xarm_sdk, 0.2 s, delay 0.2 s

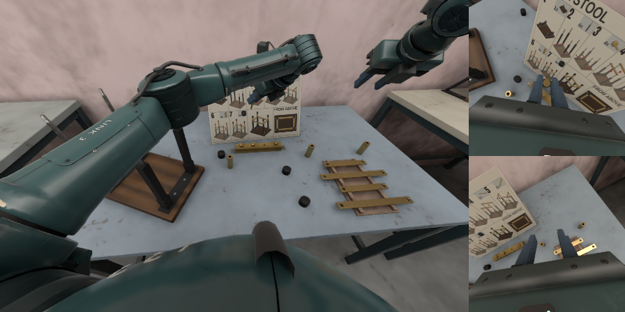R 607 -270 315, 63 -1 -77, -1 -100 1, 42. L 623 39 235, 43 51 -74, 72 -69 -5, 16. Base. Head 10 46. Camera 108 14 487, 69 12 -72, 17 -98 0
right.set_servo_cartesian([607.3, -269.8, 315.4, 179.6, -39.3, -0.4])
right.set_gripper_position(321)
left.set_servo_cartesian([623.4, 39.2, 235.3, -176.0, -41.9, 43.8])
left.set_gripper_position(125)
base.move(0.0, 0.0, 0.0)
head.move(10.1, 45.9)

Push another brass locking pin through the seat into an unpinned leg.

right.set_servo_cartesian([613.7, -195.5, 224.0, 179.6, -37.4, 2.4])
right.set_gripper_position(289)
left.set_servo_cartesian([602.3, 110.3, 322.0, -176.9, -44.0, 49.9])
left.set_gripper_position(3)
base.move(0.0, 0.1, 0.0)
